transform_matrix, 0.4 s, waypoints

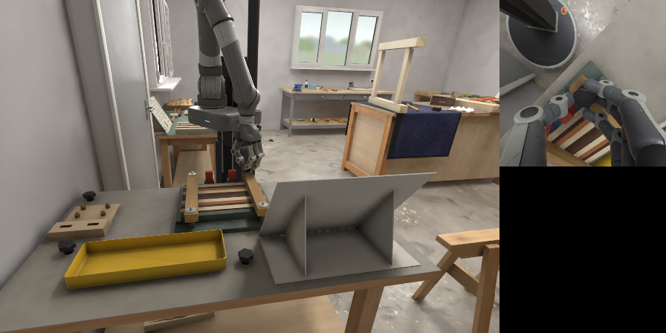R 171 348 955, 0 3 -100, -10 99 3, 35, tips 0 -26 175, 30 11 174, 0 33 179, -30 11 173. Base. Camera 908 1037 1353, -69 -62 -37, -68 73 3
matrix: -0.995 -0.104 0.004 0.171 -0.104 0.994 0.033 0.348 -0.007 0.032 -0.999 0.955; gripper: 0.035; thumb: 0.000 -0.026 0.175; index: 0.030 0.011 0.174; middle: 0.000 0.033 0.179; ring: -0.030 0.011 0.173
base: 0.000 0.000 0.000

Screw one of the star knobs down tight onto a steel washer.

matrix: -0.997 -0.074 0.002 0.166 -0.074 0.997 0.032 0.351 -0.004 0.032 -0.999 0.956; gripper: 0.043; thumb: 0.000 -0.030 0.175; index: 0.030 0.015 0.174; middle: 0.000 0.037 0.179; ring: -0.030 0.016 0.175
